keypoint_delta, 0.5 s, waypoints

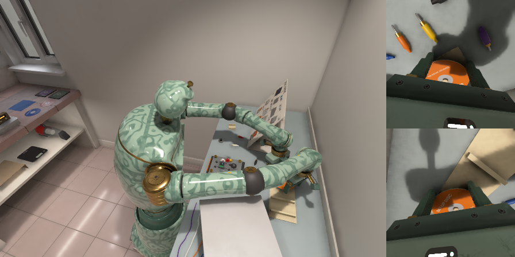R 416 831 563, -3 100 5, -89 0 -46, 72. L 364 831 664, 3 100 -5, 89 0 46, 72. Base. Camera 857, -3 63 78, 100 5 0

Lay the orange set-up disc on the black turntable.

R499500504498500501498500501 L501500495502500502502501501
